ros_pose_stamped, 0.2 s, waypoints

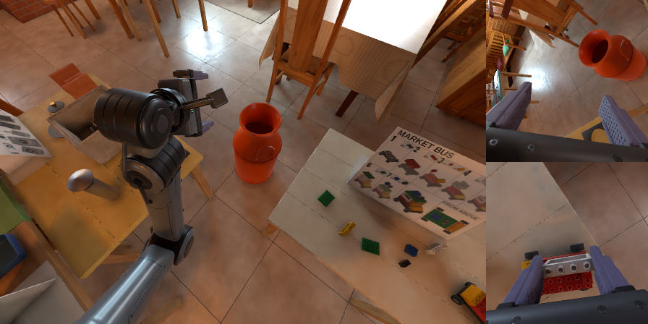R -4 -843 109, 14 -29 -95, -90 -44 0, 63. L 540 74 481, 74 -27 -61, -64 -2 -77, 94. Base. Camera 222 -3 799, 44 -2 -90, -5 -100 0
right_pose: {position: {x: -0.0039, y: -0.8431, z: 0.1094}, orientation: {x: 0.837, y: -0.523, z: 0.139, w: 0.086}}
right_gripper: {position: 0.0629}
left_pose: {position: {x: 0.5400, y: 0.0737, z: 0.4812}, orientation: {x: -0.601, y: 0.667, z: -0.388, w: 0.208}}
left_gripper: {position: 0.0940}
base: {forward: 0.0000, left: 0.0000, turn_left: 0.000}

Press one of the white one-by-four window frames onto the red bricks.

right_pose: {position: {x: -0.0045, y: -0.8420, z: 0.0998}, orientation: {x: 0.837, y: -0.523, z: 0.139, w: 0.086}}
right_gripper: {position: 0.0529}
left_pose: {position: {x: 0.5401, y: 0.0738, z: 0.4813}, orientation: {x: -0.601, y: 0.667, z: -0.388, w: 0.209}}
base: {forward: -0.0001, left: -0.0001, turn_left: 0.000}
